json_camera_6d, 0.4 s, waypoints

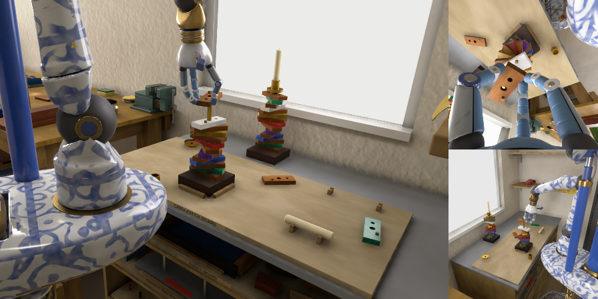R -71 -136 944, 4 87 50, -96 -10 25, 25, tips 0 -43 149, 7 5 147, -8 4 146. Base. Camera 499, 5 -93 -36
{"arm": {"position": [-0.071, -0.136, 0.944], "rotation": [-0.268, 0.486, -0.832, -0.963, -0.102, 0.251], "gripper": 0.025, "thumb": [0.000, -0.043, 0.149], "index": [0.007, 0.005, 0.147], "middle": [-0.008, 0.004, 0.146]}, "base": [0.000, 0.000, 0.000]}

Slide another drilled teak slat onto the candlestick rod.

{"arm": {"position": [-0.070, -0.140, 0.942], "rotation": [-0.267, 0.480, -0.836, -0.963, -0.094, 0.254], "gripper": 0.010, "thumb": [0.000, -0.023, 0.145], "index": [0.002, -0.008, 0.141], "middle": [-0.003, -0.008, 0.141]}, "base": [0.000, 0.000, 0.000]}
